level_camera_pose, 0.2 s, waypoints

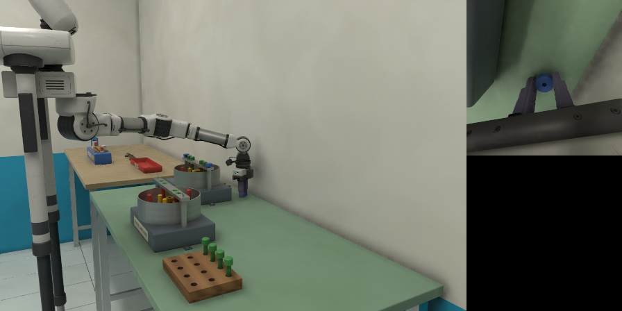R 46 455 1616, 1 100 0, 49 -1 87, 26. Base. Camera 1290, 0 17 99, 100 -1 0
R512614654501600500549499587026 B500500500

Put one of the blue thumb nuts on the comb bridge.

R511605652501600501547499589016
